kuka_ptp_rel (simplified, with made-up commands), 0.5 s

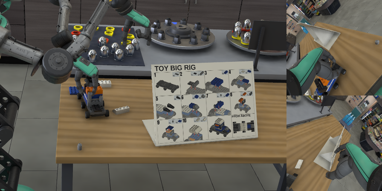R joints 70 15 -41 90 35 -99 33, 576 -42 346, -1 0 -100, 98 18 -1, 50, tips 15 2 124, 15 92 125, 6 43 74, -10 40 66, -21 39 60. L joints 87 32 -107 121 36 -69 85, 403 -13 127, 1 0 -100, -95 32 -1, 15, tips 15 -26 124, 15 -69 125, 7 -44 74, -10 -40 66, -22 -39 59. Torso joints 305. Base. Camera 350 -1650 969, 15 88 -46, 99 -12 8

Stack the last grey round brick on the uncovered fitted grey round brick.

R: PTP_REL {A1 0.34, A2 -0.25, A3 -0.05, A4 -1.06, A5 -0.06, A6 0.54, A7 -0.41}
R: GRIP(50.7)
L: PTP_REL {A1 1.66, A2 -6.48, A3 -1.23, A4 -6.95, A5 5.98, A6 13.87, A7 -16.83}
SET_torso({t1 -1.5})
